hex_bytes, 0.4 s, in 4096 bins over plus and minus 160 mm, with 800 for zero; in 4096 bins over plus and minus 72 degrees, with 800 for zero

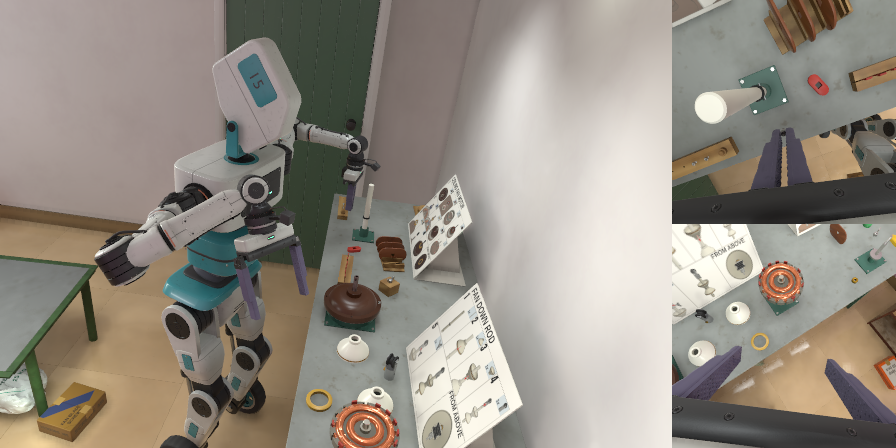R -46 704 894, 30 91 -28, -71 3 -70, 128. L 154 884 1758, 0 100 1, -30 1 -95, 8. Base. Camera 1024, 5 48 87, 99 -11 0

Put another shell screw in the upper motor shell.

8008008008008008000009AFC6D8157F77F6A0BFFF800800800
